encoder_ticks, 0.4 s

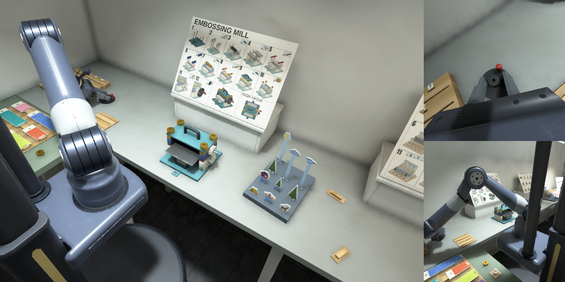R joints -66 62 67 -57 66 122, 444 432 11, 70 -32 -64, -41 -91 0, 39. Torso joints 454. Base. Camera -202 -535 702, 65 38 -66, 54 -84 5
1302,2759,2808,1397,2798,3434,39,454,0,0,2048

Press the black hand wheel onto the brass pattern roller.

1303,2757,2809,1401,2795,3432,12,454,0,0,2048
